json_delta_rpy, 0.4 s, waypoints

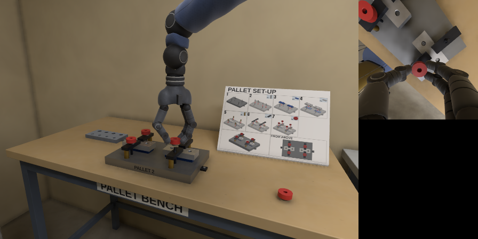R 507 -458 986, 0 0 -100, 45 -89 0, 29, tips 0 -26 176, 15 26 178, -15 25 178. Base. Camera -187 -543 1239, 96 10 -26, 10 -99 1

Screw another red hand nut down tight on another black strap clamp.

{"arm": {"position": {"x": -0.8, "y": -1.2, "z": -2.4}, "rotation": {"roll": 0.0, "pitch": -0.1, "yaw": -0.1}, "grip": 0.09, "thumb": {"thumb_x": 0.0, "thumb_y": 7.7, "thumb_z": -2.6}, "index": {"index_x": 0.0, "index_y": -5.9, "index_z": -2.3}, "middle": {"middle_x": 0.0, "middle_y": -6.7, "middle_z": -1.7}}}
